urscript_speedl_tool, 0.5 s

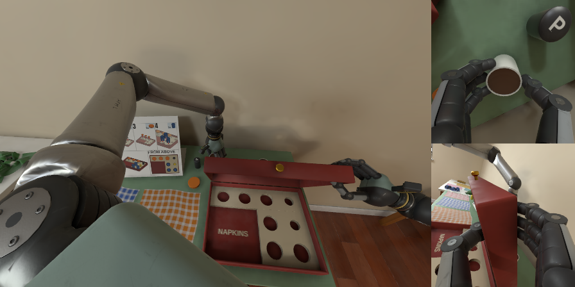R 357 391 255, -90 -14 41, 43 -40 81, 28, tips 0 -24 144, 23 22 146, 0 22 147, -23 22 146. L -8 626 506, -1 100 -1, -70 0 72, 47, tips 0 34 145, 23 -19 146, 0 -31 146, -23 -21 146. Base. Head 32 46. Camera 681, 0 72 70, 100 0 0

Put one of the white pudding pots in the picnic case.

speedl(in_tool([0.000, 0.000, 0.000, 0.00, 0.00, 0.00]), a=5) # right
rq_move(191) # right
set_thumb([0.000, -0.005, 0.002]) # right
set_index([0.000, 0.006, 0.000]) # right
set_middle([0.000, 0.005, 0.000]) # right
set_ring([0.000, 0.005, 0.001]) # right
speedl(in_tool([0.013, 0.005, -0.096, 0.00, 0.00, -0.02]), a=5) # left
rq_move(190) # left
set_thumb([0.000, 0.000, 0.000]) # left
set_index([0.000, 0.000, 0.000]) # left
set_middle([0.000, 0.000, 0.000]) # left
set_ring([0.000, 0.000, 0.000]) # left
set_base([0.000, 0.000, 0.000])
set_head([0.00, 0.00])
